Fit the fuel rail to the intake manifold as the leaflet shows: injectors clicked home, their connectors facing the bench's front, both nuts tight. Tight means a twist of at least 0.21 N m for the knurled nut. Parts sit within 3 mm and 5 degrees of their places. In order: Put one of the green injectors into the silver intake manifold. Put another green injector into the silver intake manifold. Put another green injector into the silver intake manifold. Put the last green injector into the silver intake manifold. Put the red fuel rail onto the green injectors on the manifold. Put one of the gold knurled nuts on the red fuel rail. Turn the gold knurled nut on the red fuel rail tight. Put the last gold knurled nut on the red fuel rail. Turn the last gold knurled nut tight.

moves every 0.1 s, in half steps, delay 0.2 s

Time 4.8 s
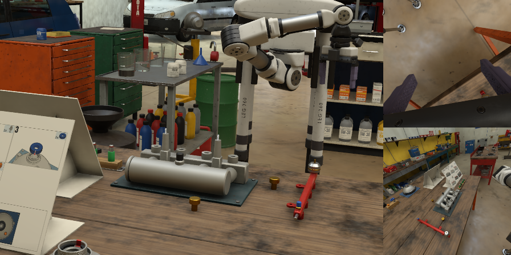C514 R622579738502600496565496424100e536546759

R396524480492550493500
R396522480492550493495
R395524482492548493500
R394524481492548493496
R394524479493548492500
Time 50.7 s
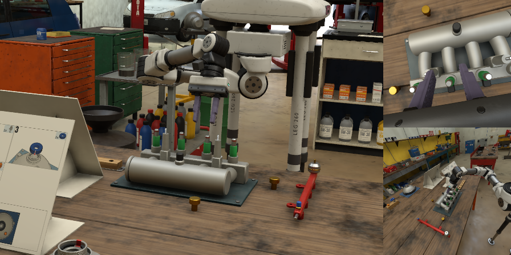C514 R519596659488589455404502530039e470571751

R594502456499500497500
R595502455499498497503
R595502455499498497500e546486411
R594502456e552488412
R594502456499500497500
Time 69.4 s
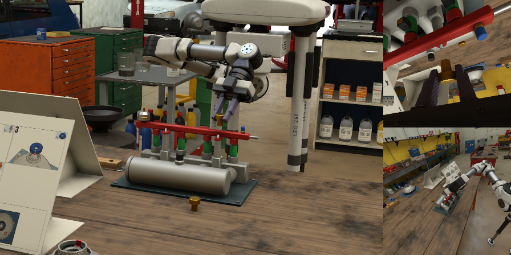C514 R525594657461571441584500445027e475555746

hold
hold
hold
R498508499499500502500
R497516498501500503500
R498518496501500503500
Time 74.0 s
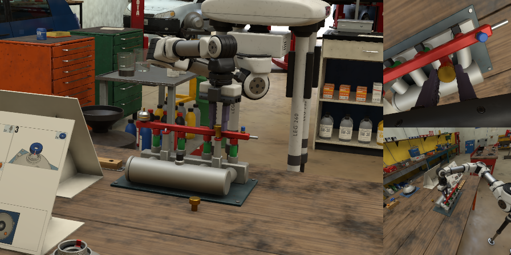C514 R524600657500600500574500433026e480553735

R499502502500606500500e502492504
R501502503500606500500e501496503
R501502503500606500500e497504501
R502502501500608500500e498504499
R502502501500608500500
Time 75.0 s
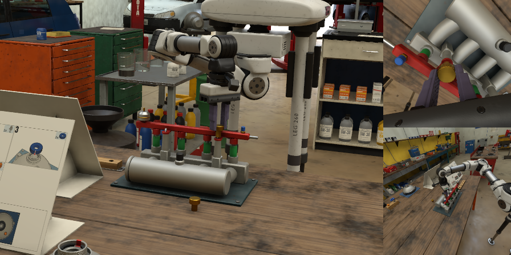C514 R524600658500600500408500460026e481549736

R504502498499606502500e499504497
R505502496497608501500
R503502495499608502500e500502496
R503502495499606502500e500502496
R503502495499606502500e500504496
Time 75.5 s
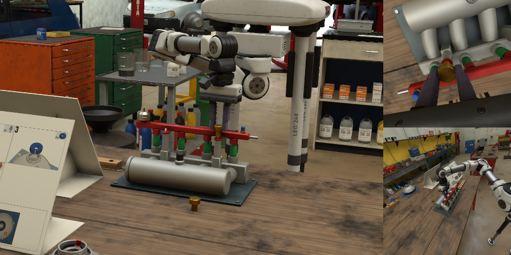C514 R525600658500600500417500556026e481549736

R501502494499606502500e502502497
R501502494499606502500e503496499
R498502495499608502500e499504497
R498502495499608502500
R498502495497606501500
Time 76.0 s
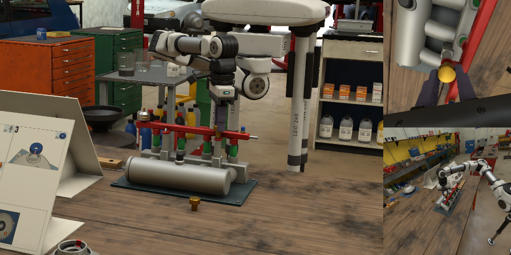C514 R525600657500600500501500600026e481550735

R498502495497600501510e510472506
R498502495499564502500
hold
hold
hold
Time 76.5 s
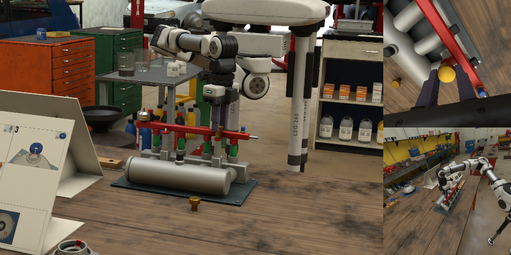C514 R525600657500600501564500577026e483545736

hold
hold
hold
R499498502500492500500
R499500502500454500500
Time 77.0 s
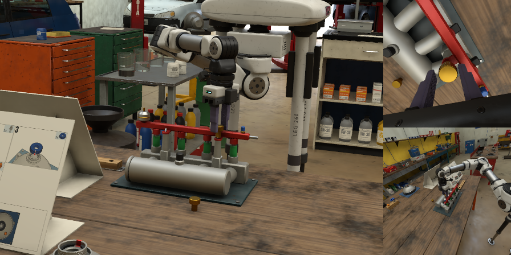C514 R525600656499600500563500577036e483545736

R501500503500412500500
R502500501500392500500
R502500501500390500500
R499500502500390500500
R499502502502388501500
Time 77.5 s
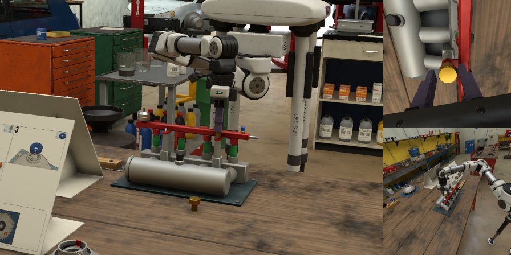C514 R525600657500600500494500600036e480552735

R499502502502388501500
R499500502500390500500
R499500502500390500500e498508499
R500500500500388500500
R498500499500388500500e499506497
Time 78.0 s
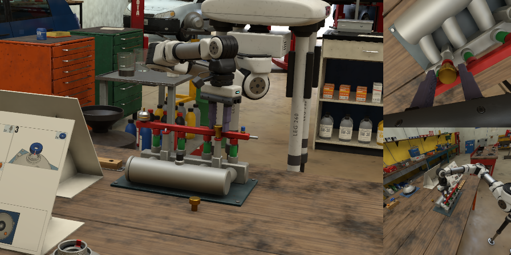C514 R525600657500600500411500546036e479558733

R498502499500388500500e501492503
R500500500502390501500
R500500500502390501500e499508497
R500500500500388500500e501496503
R498500499500388500500
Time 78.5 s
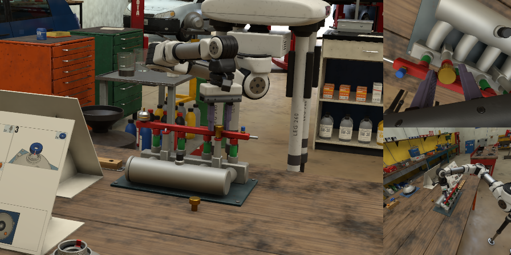C514 R525600657499600500415499447036e479559733

R500500500500388500500e500498500
R500502500500390500500e501494503
R500500500502390501500
R500500500502388501500e501500498
R500500500501388498500e502494501
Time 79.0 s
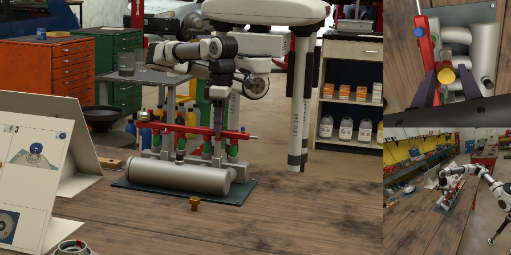C514 R525600657499600500502500400036e479559733

R500498500500388500500
R500500500500390500500e502494501
R500502500502390501500
R500500500502388501500e498510495
R501500498500388500500e500498500
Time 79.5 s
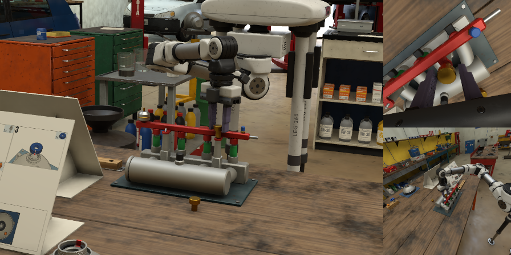C514 R524600657499600500587501451036e479559733

R500500500500388500500e501494503
R499500502502396501500
R500500500500436500500
R501500498500476500500
R500500500
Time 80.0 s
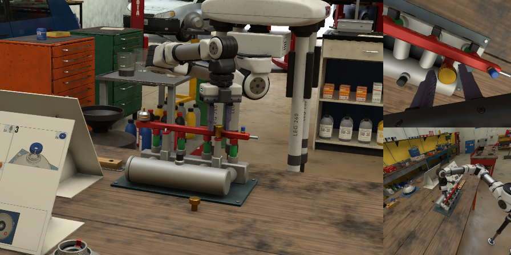C514 R524600657500600500593501537036e478561732

R500500500500500500464
hold
hold
hold
hold
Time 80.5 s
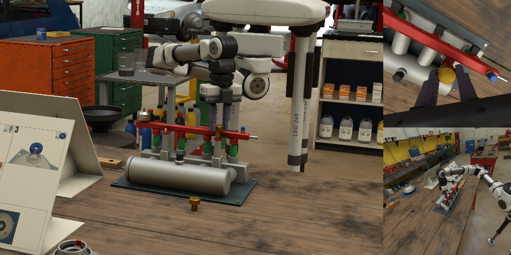C514 R525600657500600500592500539027e478561732

hold
R498500499500546500500
R498500499500592500500
R500500500500612500500
R500500500500612500500
R500500500500612500500
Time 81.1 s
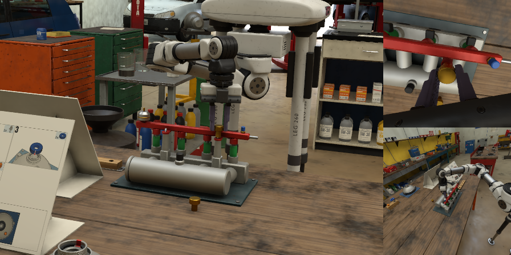C514 R525600657500600500599500486027e479557733

R500500500500612500500e509462512
R500500500500610500500
R500500500500610500500e502492504
R501500498497612501500
R501500498497612501500e497508498
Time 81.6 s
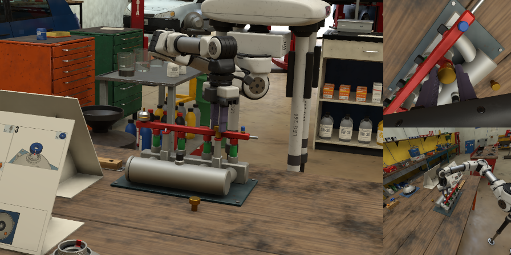C514 R524600657500600500539501408027e481550736

R501500498497612501500
R501500498498610499500e498504499
R501500498497610501500e500502500
R502500497497612501500e502498501
R502500497497612501500e498504499
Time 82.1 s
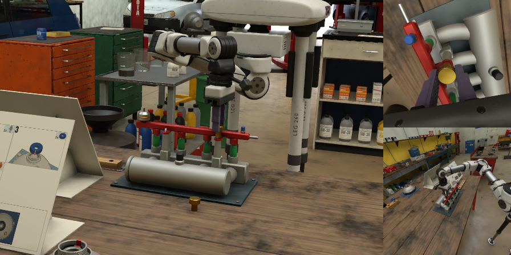C514 R524600657500600501441500419027e481550736

R502500497497612501500
R502500497497612501500e500500500
R500500496497612501500e500502500
R500500496499610502500e499504497
R500500496499610502500e501500498
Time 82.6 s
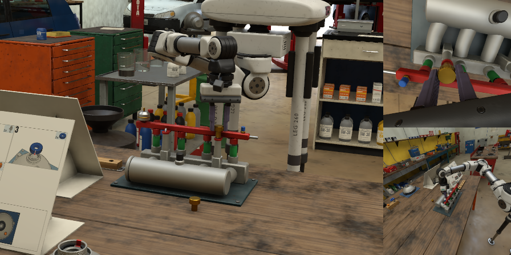C514 R525600657500600501401500510027e481550736

R500500496499612502500e502494501
R499500497499612502500e501500498
R499500497499612502500e502494501
R499500497499610502500e501500498
R499500497499610502500e501498498
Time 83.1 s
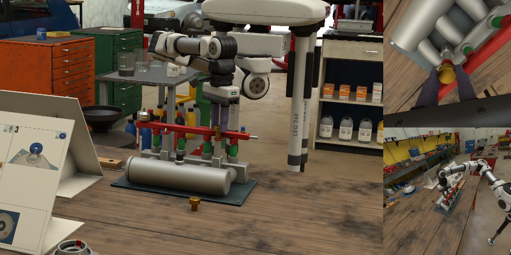C514 R525600657500600500458500591027e481550736

R499500497499612502500e504492500
R498500499499612502500e501500498
R498500499499604502510
R498500499500566500500
hold
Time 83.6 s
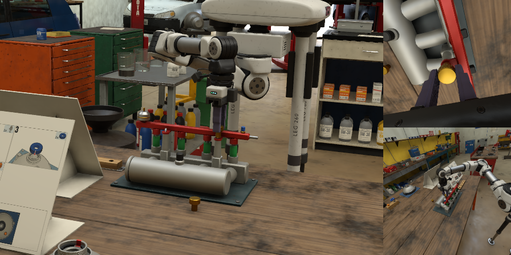C514 R525600657500600500555500584027e481549736

R498500499499504502500
hold
hold
R500500500500492500500
R500500500502454501500
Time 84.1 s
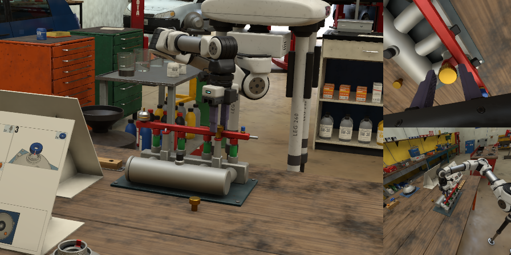C514 R524600657499600499564501577037e481548736

R500500500502412501500
R500500500500392500500
R500500500500388500500e490538490
R500502500502388501500
R500502500502390501500
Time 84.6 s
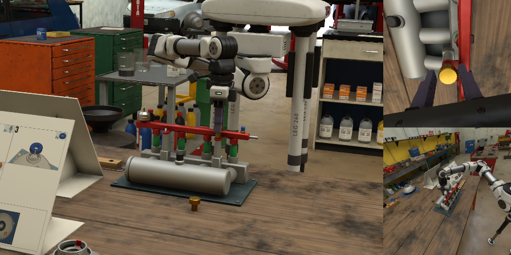C514 R524600657499600500494500600037e479554734

R500500500500390500500
R502500501500388500500e500502500
R500500500500388500500
R500498500500388500500e502494501
R500500500502390501500e502492501
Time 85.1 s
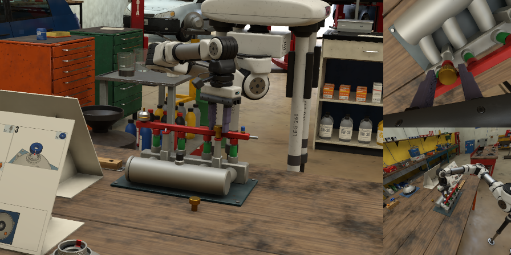C514 R525600657499600500411500546037e479559733

R500500500502390501500
R500500500500388500500e498504499
R500502500500388500500e500494504
R499500502500390500500
R500500500503390499500e502494501
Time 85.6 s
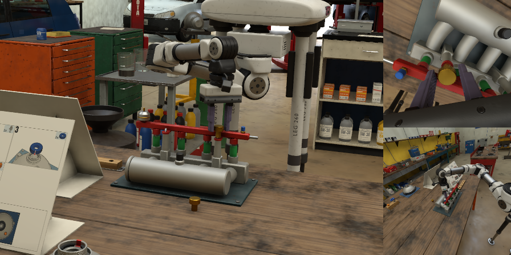C514 R525600657499600500415499447037e479558733

R499500497502388501500
R500500500500388500500
R500500500501388498500e499500502
R500500500500388500500e502488504
R500498500500390500500e500500500
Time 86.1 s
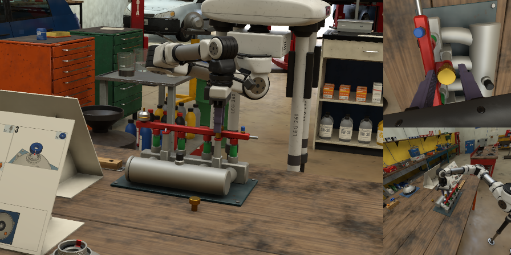C514 R525601657500600500503500400037e479559733

R500500500500390500500e501494503
R500500500500388500500
R499500502502388501500e499508497
R500502500502388501500e502494501
R500500500500390500500
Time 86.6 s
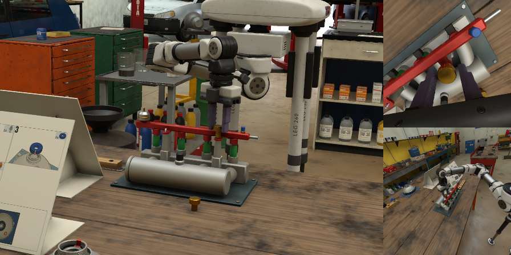C514 R525600657500600500587500451037e479560733

R500498500500390500500
R500500500500396500500
R500502500500434500500
hold
R500498500
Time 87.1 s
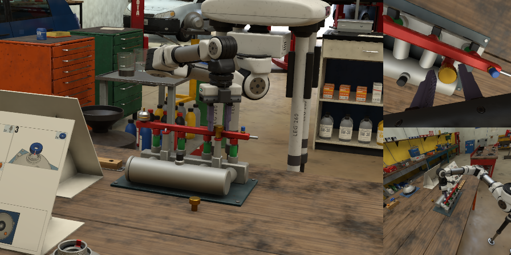C514 R524601657500600500593500538037e478563732

R501498498500500500463
hold
hold
hold
hold
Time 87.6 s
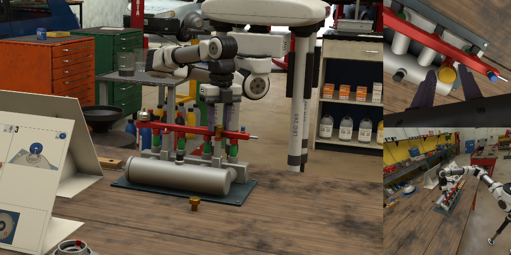C514 R525600657500600500592500539037e478563731

hold
hold
hold
R498500499499546502500
R498502499500592500500e504470509
R500502500500610500500
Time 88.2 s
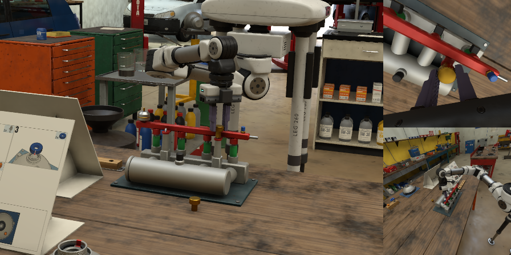C514 R525600657500600500596500527027e478562732

R500502500500612500500
R500502500500612500500
R500502500500612500500
R500502500500612500500
R500502500500612500500
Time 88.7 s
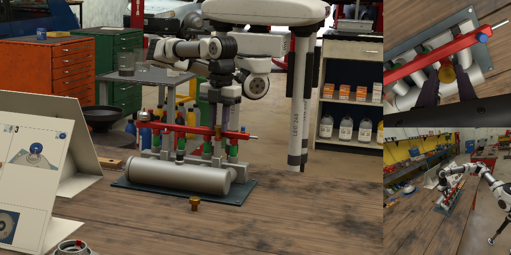C514 R524600657500600500573500431027e480554735

R501502498500610500500e503490502
R503502499500610500500e500498500
R501502498500612500500e498502499
R501502498500612500500e500500500
R501502498499610502500e502498501
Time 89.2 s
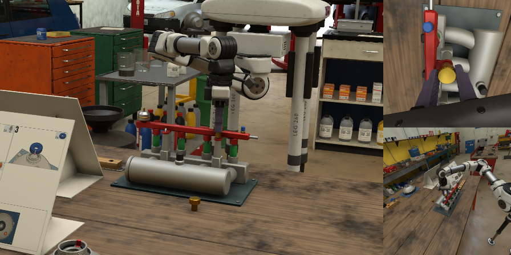C514 R524600657500600500478500403027e481550736

R502502497499610502500e499506497
R502502497499612502500
R502502497497612501500e498504499
R500502496497612501500e498502499
R500502496499610502500e498504499
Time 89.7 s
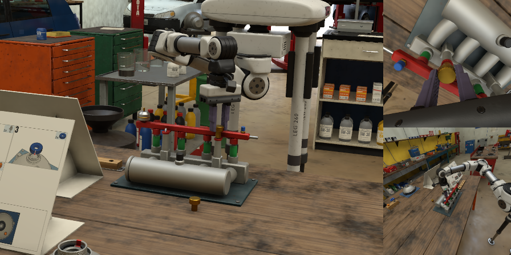C514 R524600657500600501405500469027e481550736

R500502496499610502500e501502498
R500502496499612502500e502496501
R500502496499612502500e498504499
R499502497499612502500
R498502496499612502500e501500498
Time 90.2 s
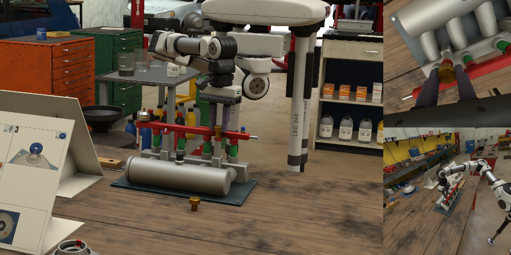C514 R525600657500600500425500566027e481550736

R498502496499612502500e501500498
R499502497499610502500e499504497
R499502497499610502500e499502497
R498502499499612502500
R498502499499604502510
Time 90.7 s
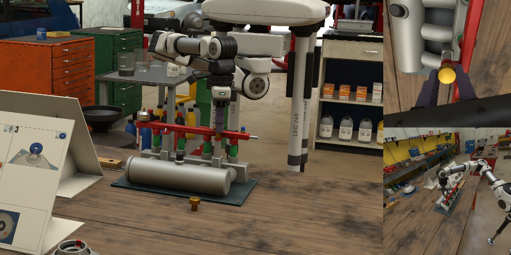C514 R525601657500600500518500598027e481550736

R498502499499566502509
hold
hold
R500500500500492500500
R500498500500454500500e492522493
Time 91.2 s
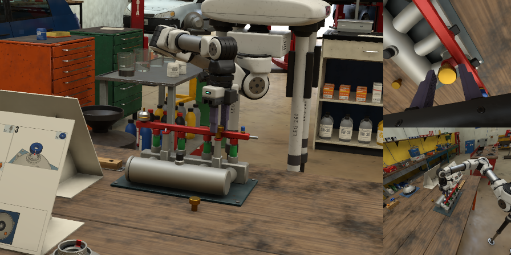C514 R525601657500600500563500577036e482546737

R500500500500412500500
R498500499502392501500
R500500500501390503500
R500500500500390500500
R500500500500388500500
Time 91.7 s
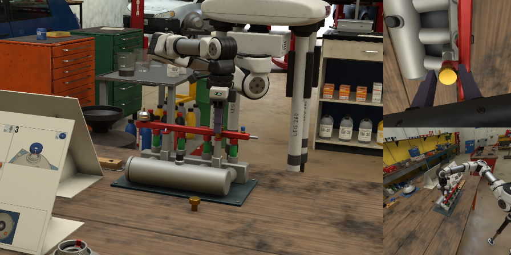C514 R525601657499600500494500600036e480553735

R500500500500388500500
R500500500500388500500
R500500500502388501500e501502498
R500500500502390501500
R500500500500390500500e498508499
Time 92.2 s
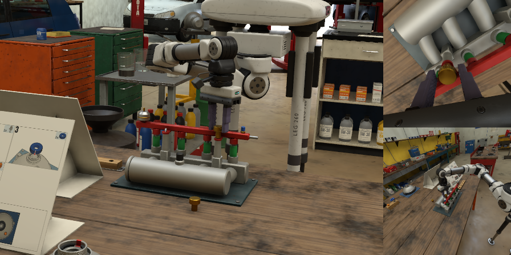C514 R525601657500600500411500546036e479559733

R500502500500388500500e501494503
R500500500500388500500
R500498500500390500500e500498500
R500500500500390500500e501494503
R500500500500388500500
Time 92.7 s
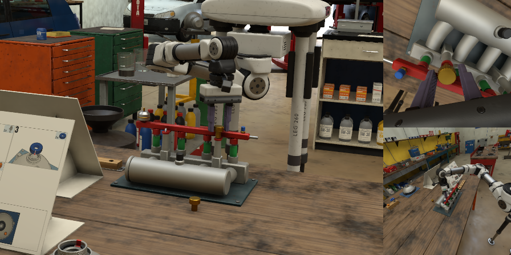C514 R525601657500600500415500447036e479559733

R500502500502388501500e498506499
R498502499502388501500e502492501
R500500500500390500500
R500500500501390498500e501496503
R500500500502388501500
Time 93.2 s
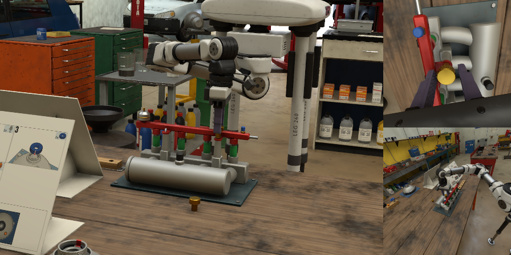C514 R524601657499600500502500400036e479559733

R500498500500388500500e499506497
R502500501500388500500e499498502
R500500500500390500500e502492501
R500500500502390501500
R500500500502388501500e501500498
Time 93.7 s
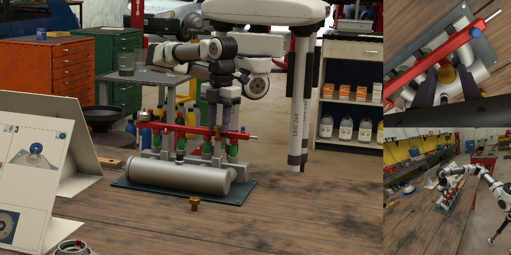C514 R525601657500600500587500451036e479559733

R500500500500388500500e502494501
R500498500500396500500
R500500500500434500500
hold
hold
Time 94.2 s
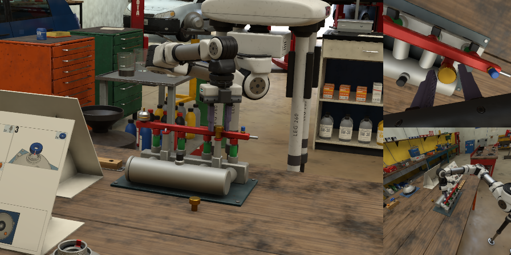C514 R525601657500600500593500538036e478561732

R500500500500500500464
hold
hold
hold
hold
hold
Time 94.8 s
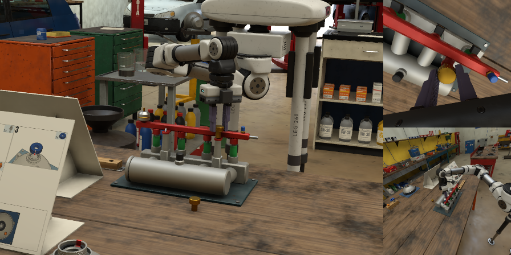C514 R525601657500600500592500539027e478561732

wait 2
R498500499500546500500
R498500499500592500500
R500500500500612500500
R500500500500612500500
R500500500500612500500
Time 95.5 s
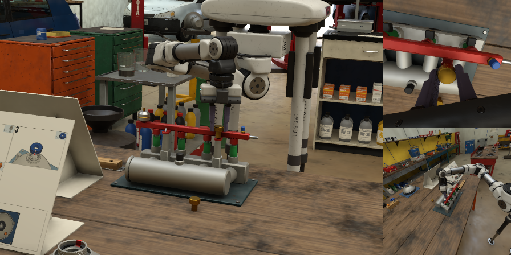C514 R525601657500600500599500487027e479557733

R500500500500612500500
R500502500500612500500
R500502500500610500500e504484505
R501502498499610502500e502494501
R501500498499612502500e497510498
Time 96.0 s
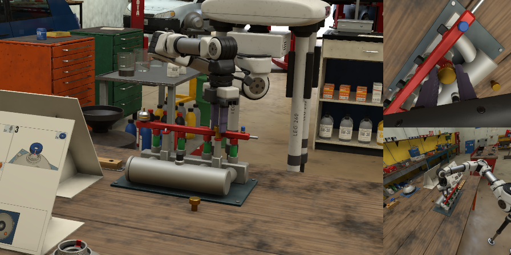C514 R524601657500600500539500408027e481550736

R501500498497612501500
R501502498497612501500e502492504
R501502498497612501500e498504499
R502502497497610501500
R502500497497610501500e498504499
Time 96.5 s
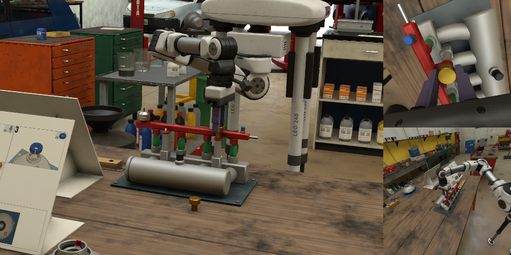C514 R524601657500600501440500420027e481550736

R502500497497612501500e498506499
R500500496497612501500e497510498
R500502496497610501500e500500500
R500502496499610502500e503490502
R500502496499612502500e500500500
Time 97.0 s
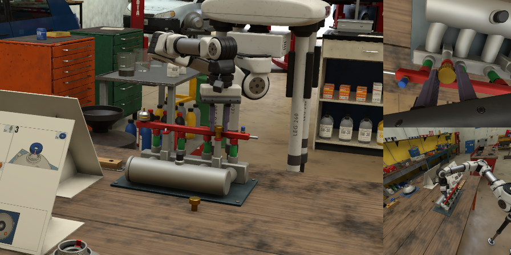C514 R525601657500600501400500510027e480551736

R499502497499612502500
R499500497499612502500e500500500
R499502497499612502500e501500498
R499500497499610502500e499504497
R499502497499610502500e499504497
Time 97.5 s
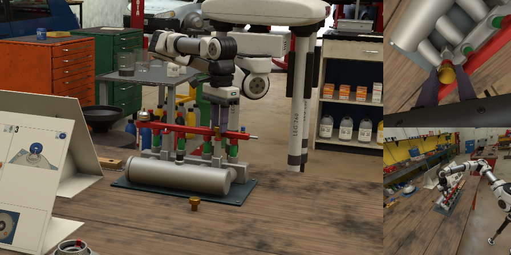C514 R525601657500600500458500591027e481550736

R499502497499612502500
R499502497499612502500e504490500
R498502499499604502510e501500498
R498500499500566500500
hold
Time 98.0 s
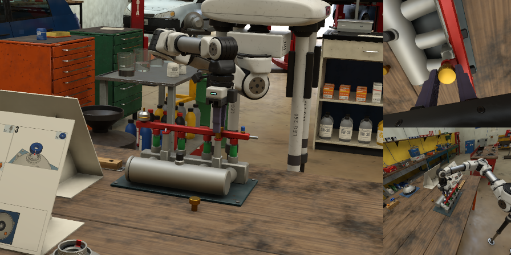C514 R525601657500600500555500584027e481549736

hold
hold
hold
R500500500500492500500
R500500500500454500500
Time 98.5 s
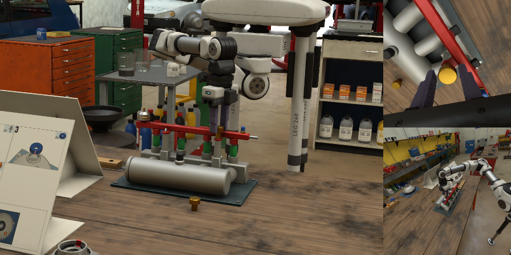C514 R524601657500600500563500577037e481548736

R500500500500412500500
R500500500500392500500
R500500500500390500500
R500500500499388502500
R500500500499388502500e494536487
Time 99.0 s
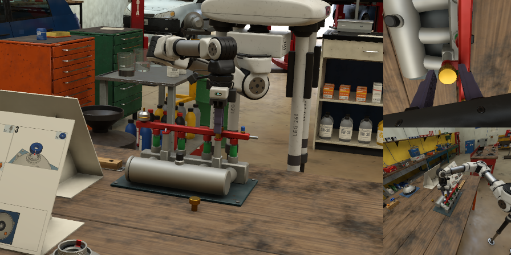C514 R524601657500600500494500600037e479555734

R500500500502388501500e496526491
R500502500502390501500e501500498
R500500500500390500500
R500500500500388500500e501494503
R500502500500388500500e501492503
